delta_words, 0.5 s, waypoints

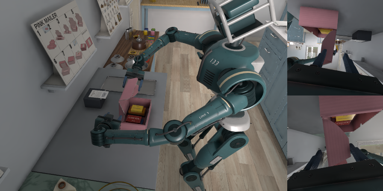R -70 700 966, -22 36 -91, 97 14 -18, 86. L -145 694 707, 15 36 92, -97 -12 21, 54. Base. Camera 869, 0 62 78, 100 0 0

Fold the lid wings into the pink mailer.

R right 5 up 2 away 58 tipnear 1 ccw 2 tipright 1 close 1 L up 1 tipaway 0 B500500500
